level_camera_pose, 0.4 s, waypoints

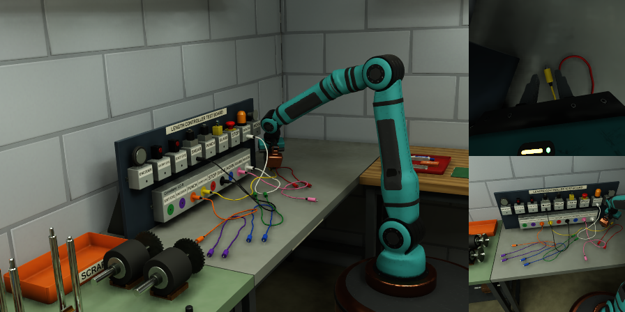R 132 625 2309, -5 91 42, 99 0 11, 32. Camera 668, -1 25 97, 100 5 0
R533656827495591542599500511032

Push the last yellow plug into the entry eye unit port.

R533663826494591541599500515032
